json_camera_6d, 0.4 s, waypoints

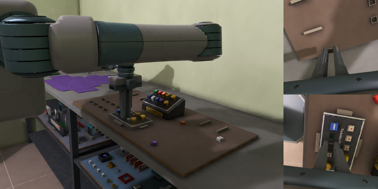R -67 86 965, -3 96 28, 79 -15 60, 15. L -113 -66 1353, -2 96 27, -87 11 -47, 15. Base. Camera 397, 3 -96 -28
{"right": {"position": [-0.067, 0.086, 0.965], "rotation": [-0.618, -0.235, 0.750, 0.786, -0.153, 0.600], "gripper": 0.015}, "left": {"position": [-0.113, -0.066, 1.353], "rotation": [0.486, 0.251, -0.837, -0.873, 0.113, -0.474], "gripper": 0.015}, "base": [0.000, 0.000, 0.000]}

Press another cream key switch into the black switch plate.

{"right": {"position": [-0.067, 0.087, 0.965], "rotation": [-0.618, -0.235, 0.750, 0.786, -0.154, 0.599], "gripper": 0.008}, "left": {"position": [-0.112, -0.065, 1.354], "rotation": [0.486, 0.251, -0.837, -0.873, 0.112, -0.474], "gripper": 0.007}, "base": [0.000, 0.000, 0.000]}
